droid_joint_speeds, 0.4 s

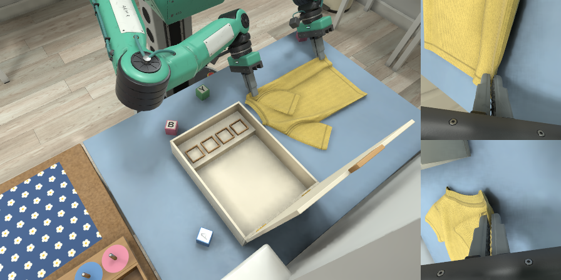R joints 88 16 -108 129 -137 95 27, 457 -10 784, 61 -1 -79, -79 0 -61, 4. L joints 69 71 -92 144 30 -75 -8, 459 280 786, 62 1 -78, -78 0 -62, 3. Torso joints 497. Camera 882 -466 1474, -43 30 -85, 56 83 1

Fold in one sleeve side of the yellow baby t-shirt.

[0.00, 0.00, 0.00, 0.00, 0.01, 0.00, -0.01, 0.85, 0.00, 0.00, 0.00, 0.00, 0.01, 0.00, 0.00, 0.84, 0.000]
